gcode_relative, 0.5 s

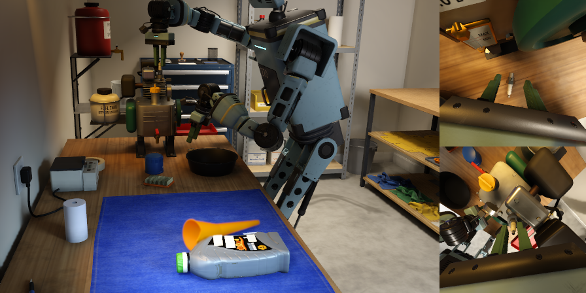R 565 6 1141, 0 0 -100, 79 -61 0, 19. L 442 87 845, 29 -17 -94, -49 -87 0, 49. Base. Camera 685 1890 1353, -19 -94 -29, -98 19 2

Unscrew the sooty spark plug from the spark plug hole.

T1 G91 G1 X-0.1 Y0.1 Z0.9 A0.0 B0.1 C-57.7 S19.4
